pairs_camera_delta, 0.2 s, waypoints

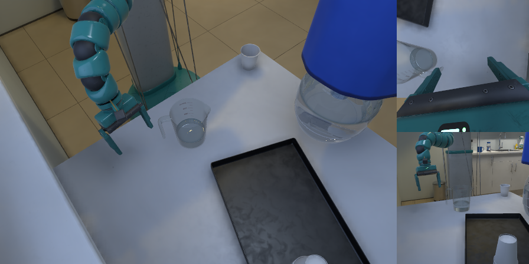R -189 14 860, 31 70 65, -68 64 -36, 110. Camera 1584, -5 -55 -83

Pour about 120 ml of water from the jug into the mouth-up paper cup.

position x=+3 y=-11 z=+10 rotation rx=-3.3 ry=-5.1 rz=-14.5
